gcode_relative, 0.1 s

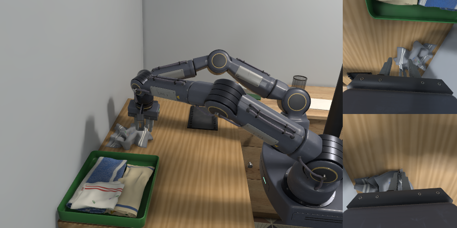R 672 -205 22, 0 1 -100, -100 -3 0, 9. L 643 -48 106, 7 -31 -95, 100 -1 8, 42. Base. Camera 418 987 706, 10 -88 -46, -99 -13 2

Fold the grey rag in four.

T1 G91 G1 X-3.3 Y-7.8 Z0.1 A0.0 B0.0 C-0.2 S5.7
